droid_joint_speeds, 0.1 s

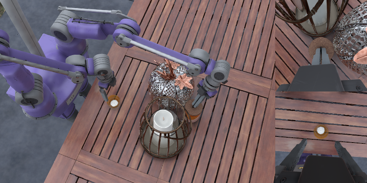R joints -30 -2 132 -3 86 30, 263 -15 169, 0 0 -100, 0 -100 0, 80. L joints -3 68 92 19 98 -124, 659 69 141, -23 -32 -92, -80 60 -1, 3. Torso joints 325. Camera 659 -505 1410, -20 39 -90, 93 36 -5

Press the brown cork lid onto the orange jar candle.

[0.00, 0.00, 0.00, 0.00, 0.00, 0.00, 0.00, 0.00, 0.03, -0.05, 0.00, 0.00, 0.00, 1.00, -0.001]
